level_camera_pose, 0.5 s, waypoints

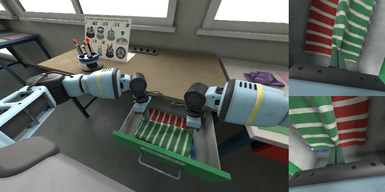R 220 443 208, 15 97 -20, 37 13 92, 2. L 13 443 279, 19 96 -21, -38 -13 -92, 2. Base. Head 20 45. Camera 1160, 0 71 71, 100 0 0
R555611302515597480537513592002 L503611320519596479462487408002 B500500500 E500500

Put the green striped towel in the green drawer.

R556611304515597481537513592016 L504611322519596479462487408017
